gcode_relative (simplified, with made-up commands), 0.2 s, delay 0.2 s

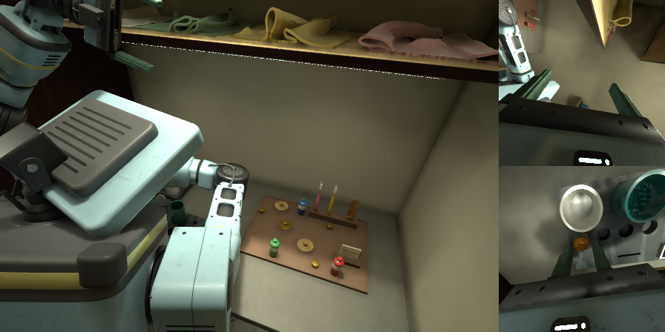R 447 22 86, 0 0 -100, -30 -95 0, 36. L 355 -129 647, -22 -92 -32, -4 -31 95, 110. Base. Camera -203 -317 734, 82 -2 -57, 0 -100 3

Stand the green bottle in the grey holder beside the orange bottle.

T1 G91 G1 X-10.2 Y-42.0 Z10.7 A0.0 B0.0 C0.0 S42.6
